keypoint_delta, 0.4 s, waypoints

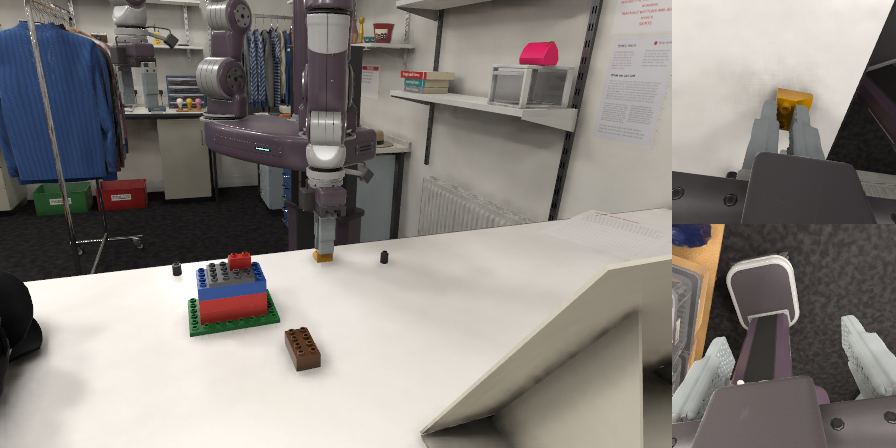R -449 94 1048, 0 100 0, -77 0 64, 94. L -14 331 784, 0 100 0, -34 0 94, 14. Base. Camera 364, 1 34 94, 100 -3 0

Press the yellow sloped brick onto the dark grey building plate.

R500500500 L500500500505501488495501513 B500500500
